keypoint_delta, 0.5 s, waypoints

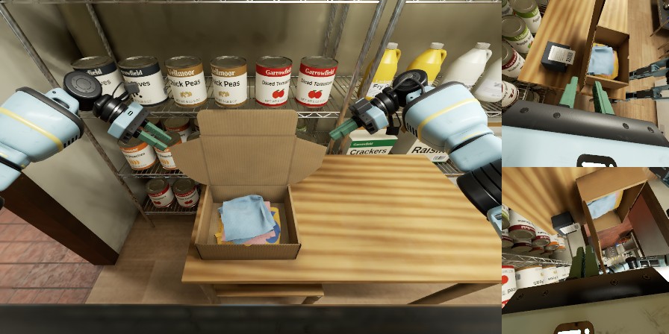R 254 336 488, -77 64 -7, 0 -10 -99, 3. L -253 339 455, 70 71 0, 0 0 -100, 29. Base. Head 0 44. Camera 1441, 0 69 72, 100 0 0

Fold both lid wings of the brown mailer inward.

R474522497499500504499499495 L522521500500501510500501490 B500500500 E500500
